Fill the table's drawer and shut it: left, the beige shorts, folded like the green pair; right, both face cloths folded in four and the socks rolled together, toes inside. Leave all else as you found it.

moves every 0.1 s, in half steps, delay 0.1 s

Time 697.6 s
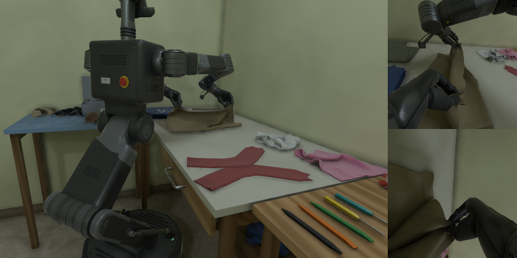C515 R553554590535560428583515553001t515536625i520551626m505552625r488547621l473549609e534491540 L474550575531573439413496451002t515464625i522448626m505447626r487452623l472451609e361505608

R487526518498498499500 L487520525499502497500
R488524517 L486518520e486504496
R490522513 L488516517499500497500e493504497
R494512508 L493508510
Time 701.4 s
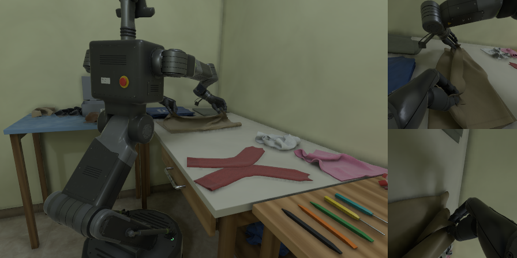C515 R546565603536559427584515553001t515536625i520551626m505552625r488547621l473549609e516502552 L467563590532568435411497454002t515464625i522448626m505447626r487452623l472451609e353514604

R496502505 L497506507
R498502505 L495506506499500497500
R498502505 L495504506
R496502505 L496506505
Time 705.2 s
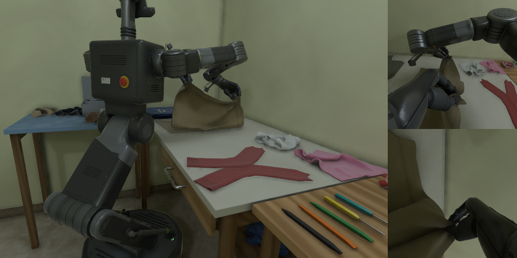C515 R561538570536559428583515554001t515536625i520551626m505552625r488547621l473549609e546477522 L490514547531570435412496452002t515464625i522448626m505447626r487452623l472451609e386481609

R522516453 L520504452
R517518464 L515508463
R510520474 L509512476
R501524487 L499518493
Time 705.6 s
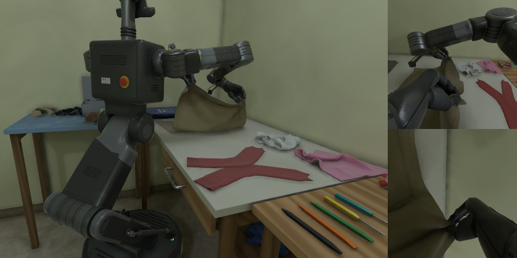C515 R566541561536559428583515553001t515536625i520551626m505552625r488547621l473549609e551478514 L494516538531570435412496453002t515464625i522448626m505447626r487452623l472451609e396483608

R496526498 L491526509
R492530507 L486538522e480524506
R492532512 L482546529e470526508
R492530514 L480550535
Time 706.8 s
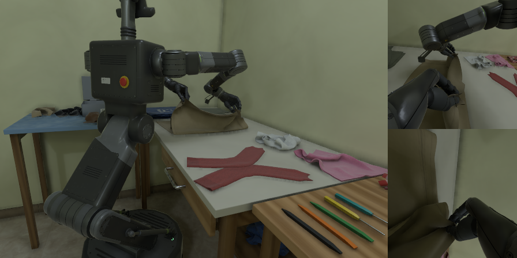C515 R562557569536559428583515553001t515536625i520551626m505552625r488547621l473549609e546487525 L486538556532569435412496453002t515464625i522448626m505447626r487452623l472451609e379494610

R484508530 L477526542e470490499
R483510527 L477526540e474490499
R484508526 L478526538502498501500e478490499
R487506525 L480524535e478490499
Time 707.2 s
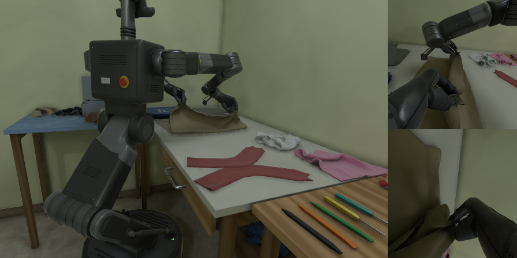C515 R558559576536559428583515553001t515536625i520551626m505552625r488547621l473549609e542489531 L481544565532569435412496453002t515464625i522448626m505447626r487452623l472451609e372493610

R487508523 L481524533
R486508522 L483524532
R486508522 L483526532
R487506523 L483522532
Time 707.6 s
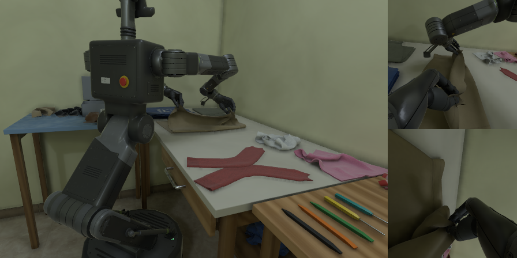C515 R556562581536559428583515553001t515536625i520551626m505552625r488547621l473549609e538492536 L477550572532570436412496452002t515464625i522448626m505447626r487452623l472451609e368491610

R489506519 L483520527
R493502510 L489512515
R497498503
hold
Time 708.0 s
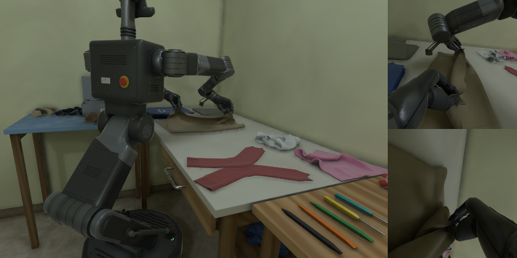C515 R554563585536559428583515553001t515536625i520551626m505552625r488547621l473549609e535493539 L474554578532570436412496452002t515464625i522448626m505447626r487452623l472451609e366490610

hold
hold
hold
R496500505 L496506505
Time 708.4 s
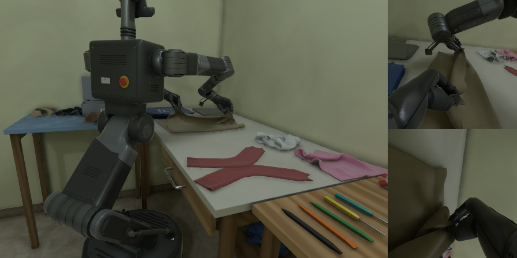C515 R554563585536559428583515553001t515536625i520551626m505552625r488547621l473549609e535493539 L474554578532570436412496452002t515464625i522448626m505447626r487452623l472451609e366490610

R492504512 L492514512498502499500
R490506517 L488520517
R489508519 L487522518497500497500
R489508519 L487524518499500497500
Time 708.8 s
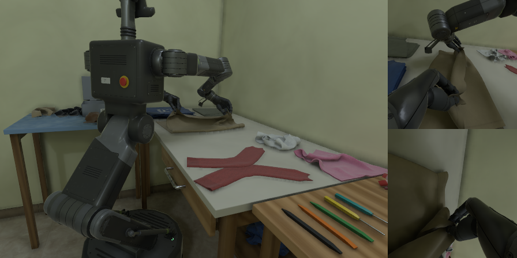C515 R552564588536559428583515553001t515536625i520551626m505552625r488547621l473549609e532495541 L473557581532569435412496453002t515464625i522448626m505447626r487452623l472451609e364495609

R490508517 L487526518499500497500
R490506517501500498500 L490524517
R490506517 L490524517498500499500
R493506516 L490520517498502499500
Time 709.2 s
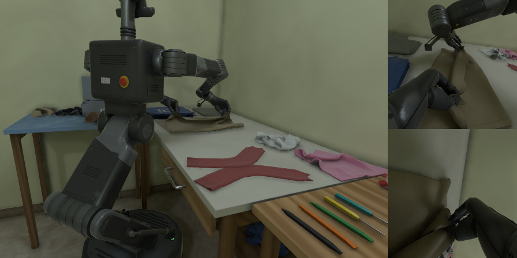C515 R550566592536559428583514553001t515536625i520551626m505552625r488547621l473549609e528497544 L471563585533568434412497453002t515464625i522448626m505447626r487452623l472451609e360504607

R493506515 L492518514499502497500
R494504508 L494510508
hold
hold
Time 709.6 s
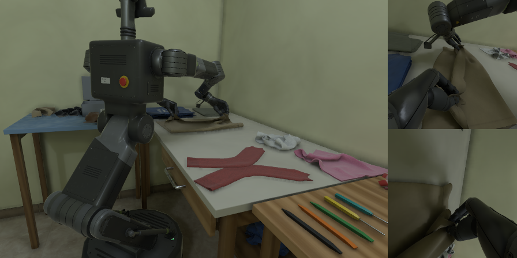C515 R549568595536559428583514553001t515536625i520551626m505552625r488547621l473549609e524499547 L469566588533567433411497454002t515464625i522448626m505447626r487452623l472451609e357511606

R502496496
hold
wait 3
Lr500501499
Rt503523490i500492496m499499498r499508502l497507502 Lt503475489i498509496m500502497r499493501l498493502
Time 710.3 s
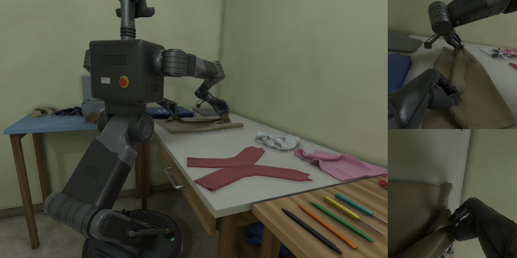C515 R549568595536559428583514553001t515536625i520551626m505552625r488547621l473549609e524499547 L469566588533567433411497454002t515464625i522448626m505447626r487452623l472451609e357511605

Rt501497499i502516502m499518501r499521503l496523503 Lt500503499i499488501m499489500r499480502l497477503
Rt500475500i501531500m499529501r500535501l499532501 Lt500525500i499471500m499471500r500468500l499469501
Rt500467501i501530499m500524500r500526499l503529498 Lt500532499i499472499m500475499r500470499l502471498
Rt500475500i500519498m500514499r501513498 Lt500525499i499483498m500484499r501483498l503483497
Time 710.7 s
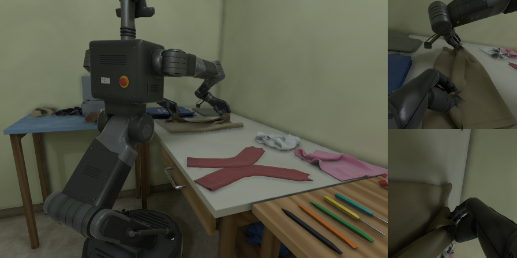C515 R549568595536559428583514553021t515531624i521567627m504569626r487568624l469571613e524499547 L469566588533567433411497454019t515469625i522436627m504434626r486432624l469430612e357511605

Rt500491499m500508499r501507498l502507498 Lt500510499i500491498m500492499r501493498l502492498
Lt500502500i500495500
Li500497500
hold
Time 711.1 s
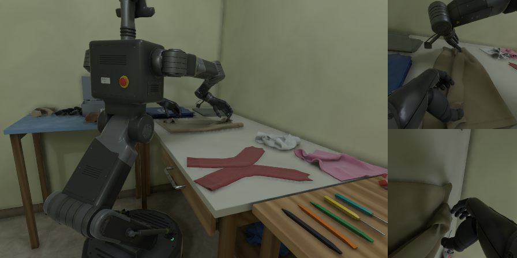C515 R549568595536559428583514553062t515508624i521585625m504585625r488585621l472587610e524499547 L469566588533567433411497454063t515493624i521415625m504415625r487415622l472412609e357511605

hold
hold
hold
hold
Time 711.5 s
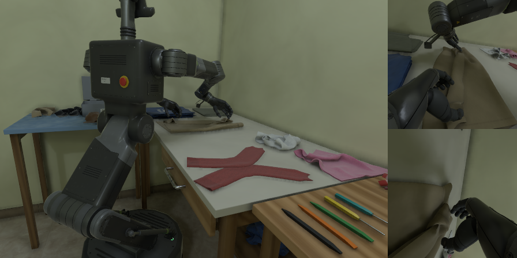C515 R549568595536559428583514553063t515508624i521586625m504586625r488586621l472588609e524499547 L469566588533567433411497454063t515492624i521415625m504414625r487414621l472412609e357511605

hold
hold
hold
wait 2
R499496502502500501500 L499496502502500501500
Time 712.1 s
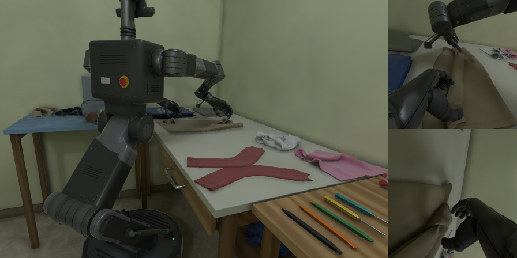C515 R549568595536559428583514553063t515508624i521586625m504586625r488586621l472588609e524499547 L469566588533567433411497454063t515492624i521415625m504414625r487414621l472412609e357511605

R495492506507500503500 L497492507504500502500
R491486516509500504500 L491488516504500502500
R488482521509500504500 L488484521503500503500
R484478526511500505500 L486480526505498504500
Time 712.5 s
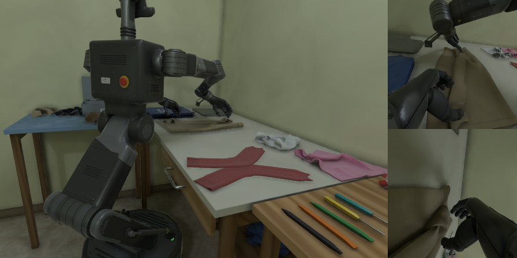C515 R548566597535563430583514554063t515508624i521586625m504586625r488586621l472588609e525498547 L468565590532568435412497453063t515492624i521415625m504414625r487414621l472412609e356510606

R483476527511500505500 L487476529505498502500
R483476527511500505500 L485476528505500502500e488480501
R484476526508500506500 L486474526505500502500
R486472522512500508500 L487474523509500504500
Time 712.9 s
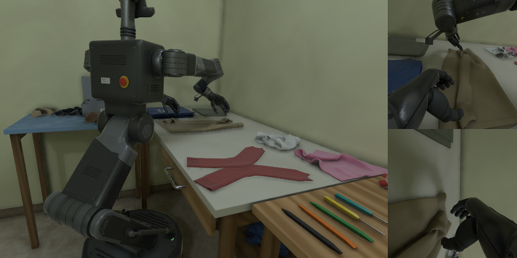C515 R544562604532569435583513555063t515508624i521586625m504586625r488586621l472588609e522496548 L465561596531571437412497453063t515492624i521415625m504414625r487414621l472412609e354506606

R488472517516500507500 L491472520513500506500
R489470515518500508500 L493470516516500507500
R490470513518500508500 L492470514516500509500
R489466515518500508500 L491466516518500508500
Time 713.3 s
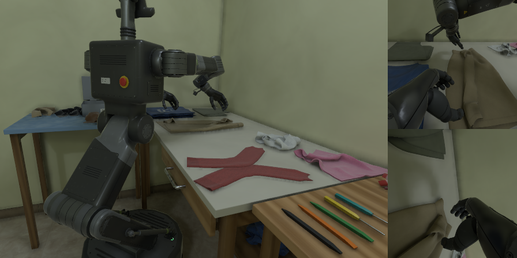C515 R541557608528577443582511556063t515508624i521586625m504586625r488586621l472588609e524492548 L462556601528578444412497452063t515492624i521415625m504414625r487414621l472412609e352500606

R488466512516500507500 L491466516518500508500
R488462512517500510500 L493462515516500507500
R488462512517502510500 L493462515516500509500e500458500
R491460511518500508500 L492460512516500509500e503458499
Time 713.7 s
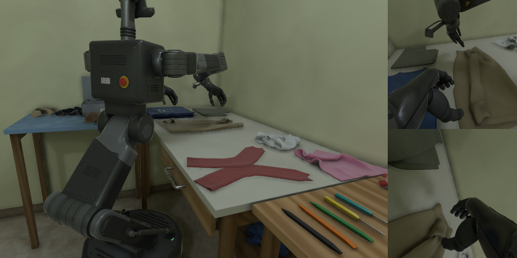C515 R539550612523586454581509557063t515508624i521586625m504586625r488586621l472588609e527488545 L460549605523586454413498452063t515492624i521415625m504414625r487414621l472412609e352492606

R490462508516500507500 L495460511516502507500e501460498
R494474504511500505500 L495474506511502505500e503478499
hold
R500498500
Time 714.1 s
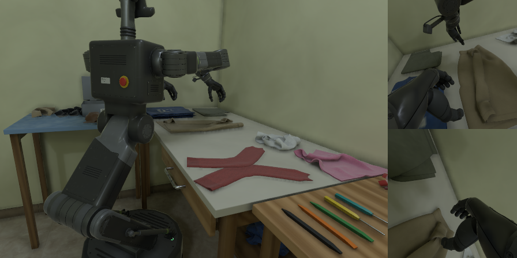C515 R536544614519590462581508558063t515508624i521586625m504586625r488586621l472588609e530484543 L459543608519591462412498452063t515492624i521415625m504414625r487414621l472412609e352484606

L501498498
R500498496t500498500i500502500m500501500r500502500l500502500 L502498495502500501500t500502500i500498500m500498500r500498500l500498500
R505502480507506503500t500493500i500507500m500507500r500507500l500507498 L513504477507504503500t500507500i500492500m500493500r500492500l501495499
R509506465515512505500t500488500i500512500m500512500r500513500l500510496 L523510458515510505500t500512500i500487500m500487500r500488500l500490496
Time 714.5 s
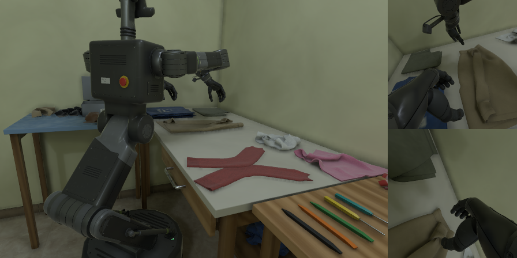C515 R536544614519591462581508558065t515507624i521587625m504587625r488587621l472589609e530484543 L459543608518591463412498452065t515493624i521413625m504413625r487413621l472410609e352484606

R514510454520516505500t500486500i500515500m500516500r500516500l500512494 L530516448519512506500t500515499i500484499m500484500r500485500l500488495
R514512454519516506500t500486499i500512499m500514500r500510500l500510495 L531518446520512505500t500513499i500488499m500487500r500487500l500491496
R514516456519516506500i500507499r500506500 L530522448520512505500l499493496
R512518455519516506500r500504500 L528522449519512506500
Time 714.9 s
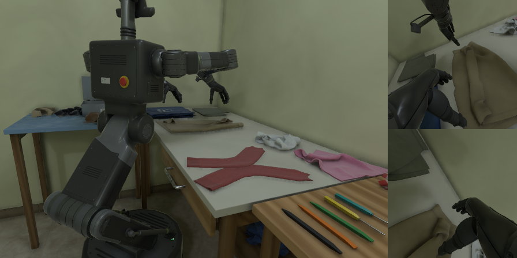C515 R539547606511596473587504550096t515489624i521604625m504605626r488603621l472603603e539484534 L465547598512596474408500460096t515511623i521395624m504395625r487395622l472399604e360481608

R512520455519516506500 L528524449519514506500
R514522456519516506500 L527526451519514506500e561502506
R514524456519516506500 L527528451519512506500e559504505
R513524453519516506500 L525526454519512506500e563506502
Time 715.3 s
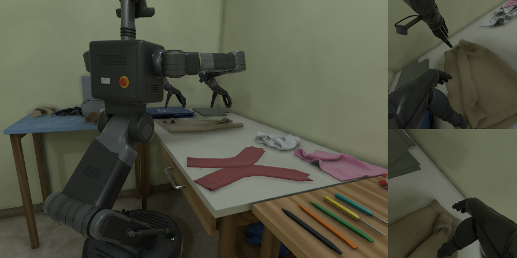C515 R542552597505599486592501540096t515487623i521604625m504607625r488607621l472604602e547487524 L471553589505599486405501469096t515512623i521394624m504394625r487393622l472399604e371482610

R512524455520516505500 L525526454520512505500
R513530453518516504500 L523532453520512505500
R514528454512514503500 L526532452512510503500
R514536449504510502500 L526538452505508502500
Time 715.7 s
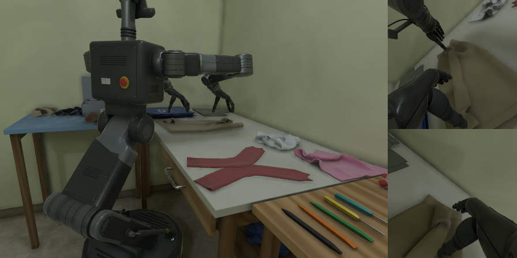C515 R545558589500600499596500529096t515487623i521604625m504607625r488607621l472604602e553490513 L476559580501600499403500477096t515512623i521394624m504394625r487393622l472399604e384484610

R514540449500508500500 L525542454502508501500
R514544449500508500500 L525542454500508500500
R513542457500508500500 L521538463498506499500
R510536469500508500500 L514532474501504498500e528526491
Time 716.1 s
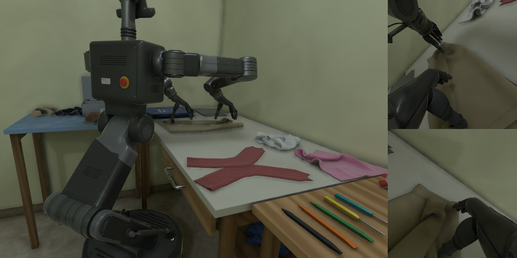C515 R548567578500600500597500523096t515487623i521604625m504607625r488607621l472604602e556494505 L482568570499600500402499483096t515512623i521394624m504394625r487393622l472399604e395492609

R503528484 L504526486501504498500
R500522496 L500520496
R497518503 L494518504
R495514506 L492514507
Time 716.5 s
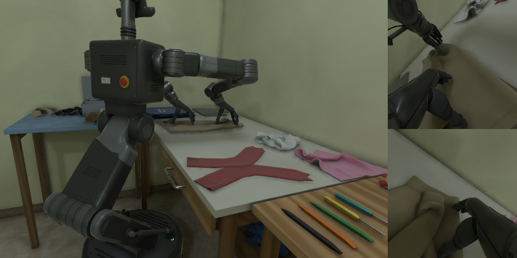C515 R549573576500600500598500520096t515487623i521604625m504607625r488607621l472604602e556497503 L484574568500600500401500485096t515512623i521394624m504394625r487393622l472399604e399496607

R492510512 L490508513
R493506516 L486504516
R494502513 L490500513
hold
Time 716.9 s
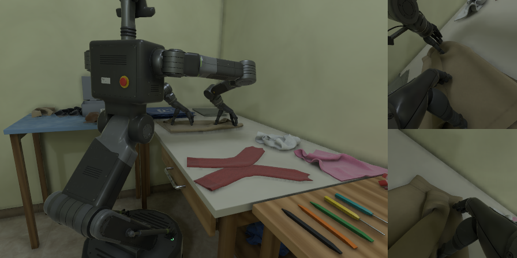C515 R549576578500600500598500520096t515487623i521604625m504607625r488607621l472604602e555498506 L482576571500600500401500485096t515512623i521394624m504394625r487393622l472399604e397498608

hold
hold
hold
hold
R497496501 L496498500
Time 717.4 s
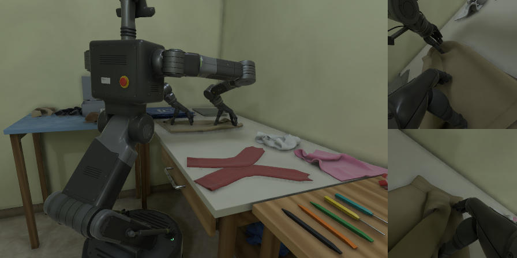C515 R548576578500600500598500520096t515487623i521604625m504607625r488607621l472604602e555499507 L482576571500600500401500485096t515512623i521394624m504394625r487393622l472399604e396498608

L495498502
R497496501m501499499
L498498499
hold
hold
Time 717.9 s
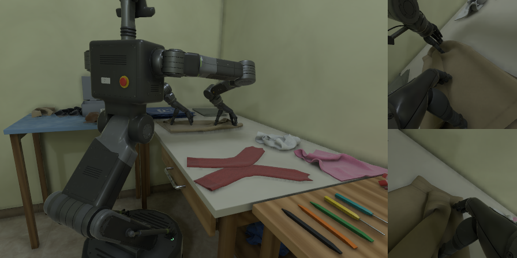C515 R548576579500600500598500520096t515487623i521604625m504606625r488607621l472604602e555498507 L482576571500600500401500485096t515512623i521394624m504394625r487393622l472399604e396498608

Rm500500501
hold
Rm500500501
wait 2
R495498506 L494498504500498500500
R491498516 L488498512
R490498522500498500500 L485498519500496500500
R489496524 L482498520
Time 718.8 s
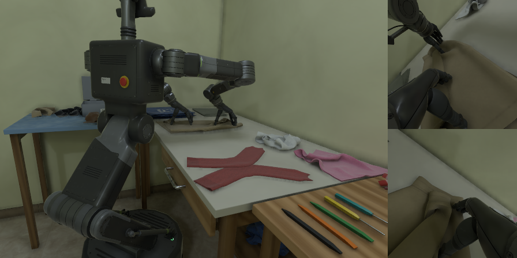C515 R548576580500600500598500520096t515487623i521604625m504606626r488607621l472604602e554499508 L481576572500600500401500484096t515512623i521394624m504394625r487393622l472399604e395498608

R489496524500498500500 L482498520500496500500
R489498524500498500500 L483498519
R489498524 L483498519500496500500
R489496524500498500500m500501499 L483496519e483490503
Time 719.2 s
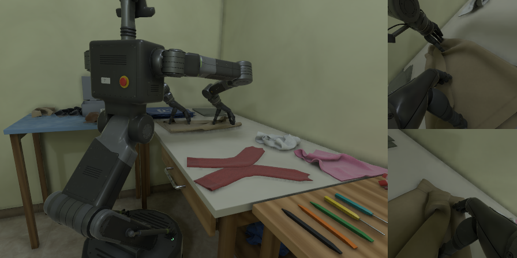C515 R546576585500600500598500522096t515487623i521604625m504606626r488607621l472604602e552499513 L478576577500600500402500481096t515512623i521394624m504394625r487393622l472399604e390497609

R489496524 L483496519500496500500e483488503
R489496524501498498500 L482498520500496500500
R489498524 L484498521500496500500
R489498524500498500500 L484498521500496500500
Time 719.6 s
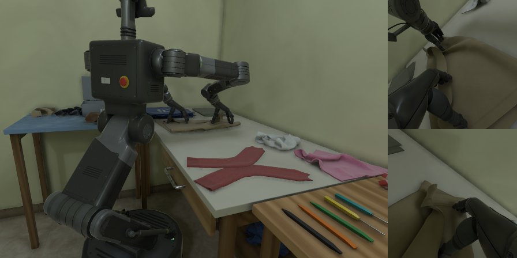C515 R544575590500600500597500523096t515487623i521604625m504607625r488607621l472604602e550499517 L474576581500600500402500479096t515512623i521394624m504394625r487393622l472399604e386496610

R489496524500496500500 L485498519500496500500
R490496522 L483498519500496500500
R490496522 L483498519
R490498522500498500500 L483498519500496500500
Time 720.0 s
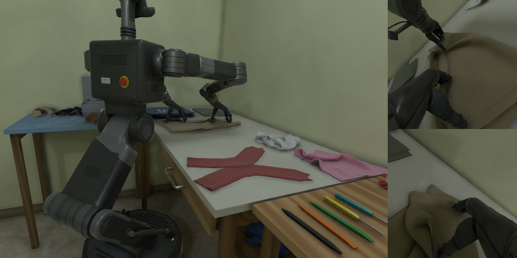C515 R542575595500600500597500525096t515487623i521604625m504607625r488607621l472604602e548500521 L471576585500600500403500476096t515512623i521394624m504394625r487393622l472399604e382495610

R492498518 L487498514
hold
Rt501501500
hold
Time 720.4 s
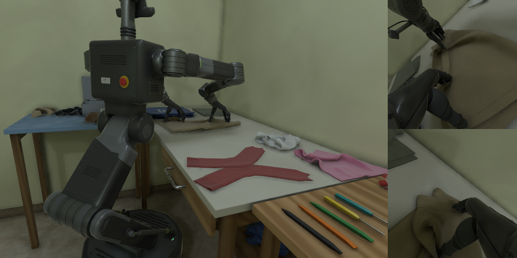C515 R541575599500600499597500526096t515487623i521604625m504607625r488607621l472604602e546500524 L469575588500600500403500474096t515512623i521394624m504394625r487393622l472399604e379495610

L498498499
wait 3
Rm500499501
hold
hold
Rt501501500
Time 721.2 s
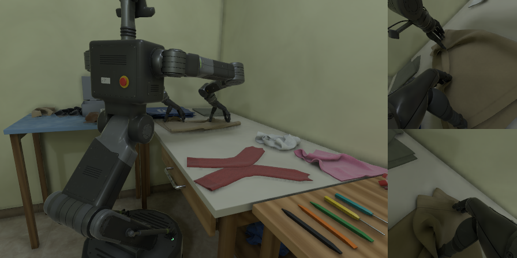C515 R541575599500600500597500526096t516489623i521604625m504606626r488607621l472604602e546500524 L469575588500600500403500474096t515512623i521394624m504394625r487393622l472399604e379494610

Rt501502500
Rt501502500
Rt501503501
Lm501500501
hold
hold
Rt500501500 Lm500501500
hold
Lm499501500
Rt500501500
Lm499501499
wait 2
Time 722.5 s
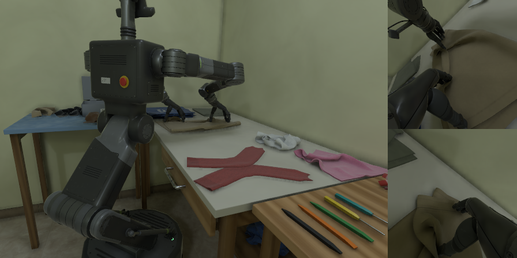C515 R541575599500600500597500526096t516492623i521604625m504606626r488607621l472604602e546500524 L469575588500600500403500474096t515512623i521394624m504394625r487393622l472399604e379494610

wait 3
R499498497 L497498501m500500501
R506498492 L489498510500498500500
R511498485500502500500 L481498522500496500500
R515498482 L477500527500496500500
R512498483503504499500t500497500 L477500527500496500500e476490500
